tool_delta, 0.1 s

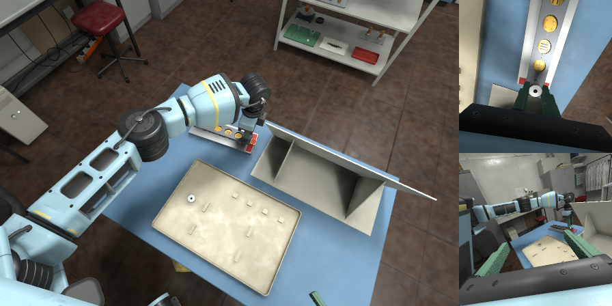R 107 494 -59, -52 7 85, 85 4 52, 110. L 72 704 455, 0 100 0, 37 0 93, 24. Base. Camera 783, 1 88 47, 100 -1 0

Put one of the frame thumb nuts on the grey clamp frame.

L500501503500500500477 B500500500
